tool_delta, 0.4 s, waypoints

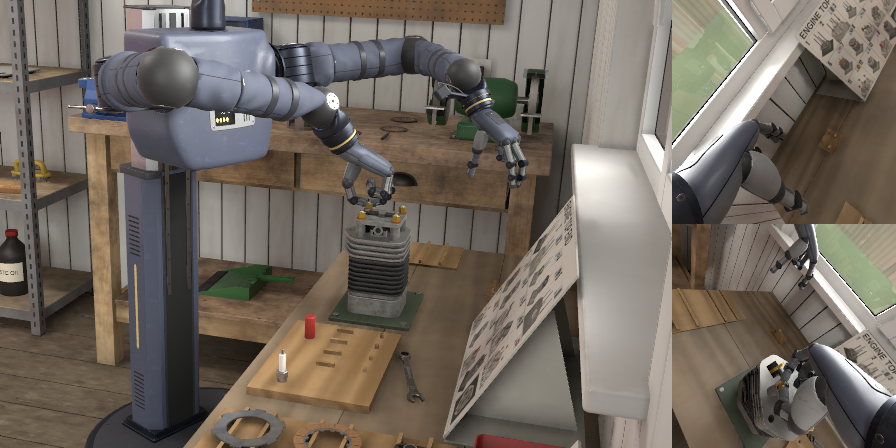R 79 432 1529, 0 100 0, 98 0 22, 1, tips 17 35 106, 20 58 109, 6 45 70, -9 41 62, -22 40 56. L 341 400 1698, -1 100 0, -74 -1 68, 94, tips 15 8 124, 24 -101 125, 6 -101 125, -10 -41 66, -21 -39 60. Base. Camera 608, 1 29 96, 100 -4 0

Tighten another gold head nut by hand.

R497500501500500501506t502497499i499505499m500500499r500500500l500500500 L500499500500500500500t500500500i500500500m500501500l500500500 B500500500
